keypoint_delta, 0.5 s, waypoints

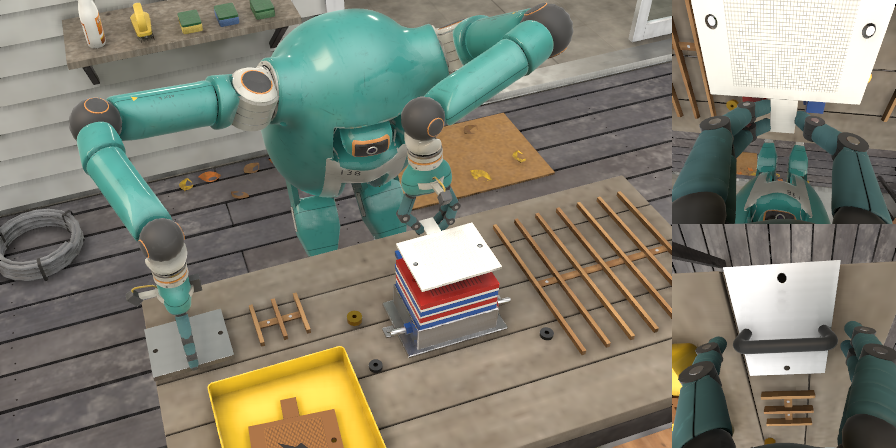R -335 1104 921, -1 100 -1, -31 0 95, 126, tips 0 -75 145, 12 74 146, -12 73 147. L 122 975 1050, 7 100 -2, -95 6 -32, 21, tips 0 19 144, 12 -20 147, -12 -20 146. Base. Camera 1146, -3 68 74, 100 5 0

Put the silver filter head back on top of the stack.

R499506499500499500500499500t500503501i500498500m500498501 L500503500514498505486500495t500468483i500528488m500526488 B500500500
